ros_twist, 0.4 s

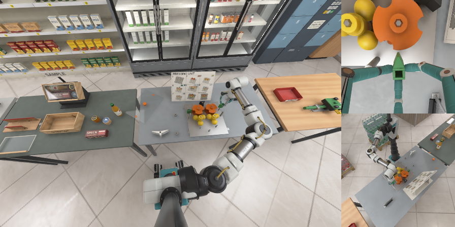R 593 -576 119, 1 3 -100, 85 -53 -1, 19, tips 0 -15 199, 16 9 199, -11 7 198. Base. Camera 67 -19 1015, 48 -6 -88, -12 -99 -1

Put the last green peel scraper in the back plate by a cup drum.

twist: {linear: {x: 0.002, y: 0.001, z: -0.046}, angular: {x: 0.01, y: -0.02, z: 0.00}}
gripper: {position: 0.004}
thumb: {thumb_x: 0.000, thumb_y: 0.000, thumb_z: 0.000}
index: {index_x: 0.000, index_y: 0.000, index_z: 0.000}
middle: {middle_x: 0.000, middle_y: 0.000, middle_z: 0.000}
cmd_vel: {linear: {x: 0.000, y: 0.000}, angular: {z: 0.000}}
